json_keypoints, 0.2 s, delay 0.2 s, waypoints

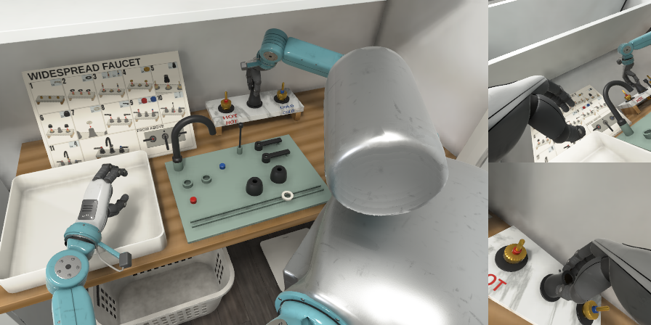R 604 -454 121, 0 1 -100, 77 -63 0, 25, tips 15 26 124, 21 65 125, 4 67 125. L 588 109 148, 35 -78 -52, -37 39 -84, 40, tips 15 -19 124, 21 -75 125, 4 -74 125. Base. Camera 80 375 709, 40 -60 -69, -82 -57 2
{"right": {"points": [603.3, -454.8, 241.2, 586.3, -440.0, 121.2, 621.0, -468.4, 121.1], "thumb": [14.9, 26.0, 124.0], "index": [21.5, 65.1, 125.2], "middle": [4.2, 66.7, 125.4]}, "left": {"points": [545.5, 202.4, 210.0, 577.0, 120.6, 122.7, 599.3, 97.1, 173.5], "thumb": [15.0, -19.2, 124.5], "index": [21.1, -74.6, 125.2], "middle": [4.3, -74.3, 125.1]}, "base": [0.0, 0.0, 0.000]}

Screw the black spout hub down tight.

{"right": {"points": [603.6, -454.5, 240.3, 599.8, -439.8, 120.3, 607.1, -469.3, 120.3], "thumb": [17.2, 45.8, 118.1], "index": [20.9, 50.8, 121.2], "middle": [4.3, 58.4, 123.0]}, "left": {"points": [544.8, 201.5, 210.8, 576.5, 120.6, 122.7, 599.3, 96.9, 173.3], "thumb": [15.3, -17.8, 124.5], "index": [21.0, -74.6, 125.6], "middle": [4.2, -74.4, 125.4]}, "base": [0.0, 0.1, 0.001]}
